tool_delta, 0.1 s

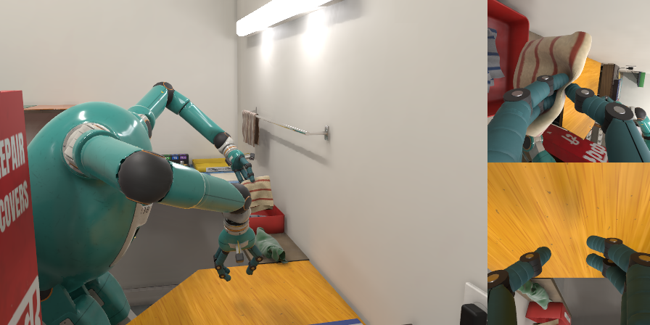R -15 490 1130, 2 92 39, -99 8 -13, 40, tips 0 -29 146, 12 28 147, -12 28 146. L 28 375 1690, 48 52 -70, 15 -84 -52, 0, tips 0 4 145, 12 -8 149, -12 -17 145. Base. Camera 1276, 0 18 98, 100 0 0

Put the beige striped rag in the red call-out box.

R500500500500500500501t500500500i500500500m500500500 L510494502502501501500t500492496i500512495m500500500 B500500500
